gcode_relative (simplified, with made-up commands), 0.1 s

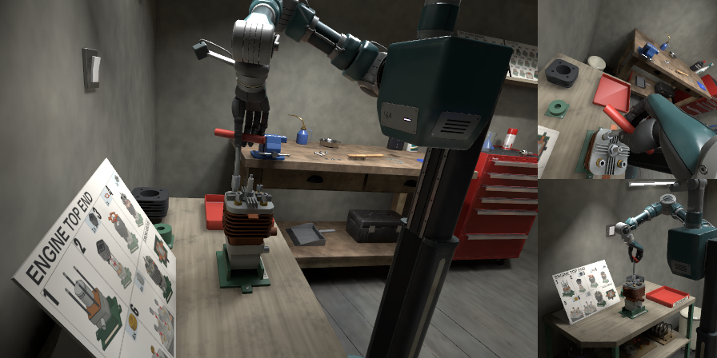R 463 -48 1127, 6 4 -100, -30 -95 -6, 3, tips 15 35 124, 21 55 126, 4 52 125, -12 47 122, -27 52 109. Base. Camera 574 645 1265, -26 -92 -30, -97 23 12

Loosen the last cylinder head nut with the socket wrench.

G91 G1 X-0.2 Y-0.1 Z-1.4 A0.0 B-0.3 C0.0 S0.0
M100 (thumb) -0.2 1.9 -1.0
M100 (index) -0.2 -1.2 -0.1
